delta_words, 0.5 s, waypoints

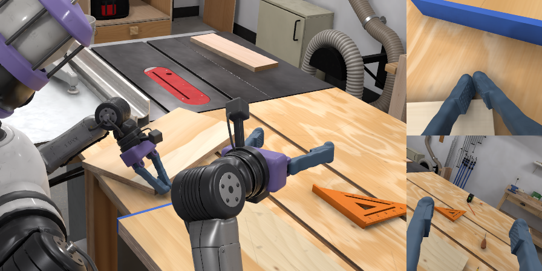R 151 414 828, 59 7 80, 80 -13 -58, 100. L -50 764 1279, 60 75 -27, -40 -1 -92, 0. Camera 784, 2 44 90, 100 -5 0

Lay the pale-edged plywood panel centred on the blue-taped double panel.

R right 0 L left 74 up 5 near 13 tipaway 1 cw 3 tipleft 3
